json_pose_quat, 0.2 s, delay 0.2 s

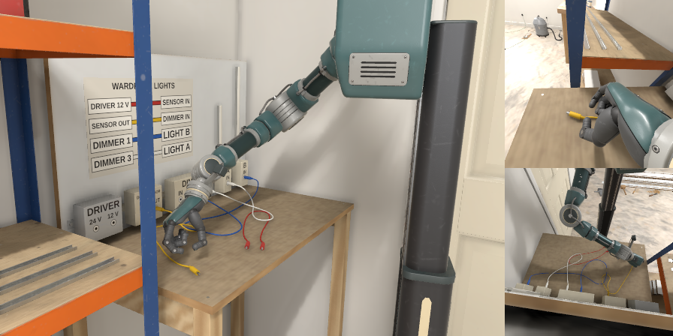R 421 89 36, -37 30 -88, 63 78 0, 11, tips 17 28 106, 17 66 108, 7 44 74, -10 40 66, -21 39 59. Base. Camera 19 924 442, 28 -94 -21, -96 -29 2
{"arm": {"position": [0.421, 0.089, 0.036], "rotation": [0.230, -0.326, -0.914, -0.080], "gripper": 0.011, "thumb": [0.017, 0.028, 0.106], "index": [0.017, 0.066, 0.108], "middle": [0.007, 0.044, 0.074], "ring": [-0.010, 0.040, 0.066], "little": [-0.021, 0.039, 0.059]}, "base": [0.000, 0.000, 0.000]}

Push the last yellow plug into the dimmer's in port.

{"arm": {"position": [0.401, 0.105, 0.002], "rotation": [0.227, -0.326, -0.914, -0.079], "index": [0.017, 0.065, 0.108], "ring": [-0.010, 0.041, 0.066]}}
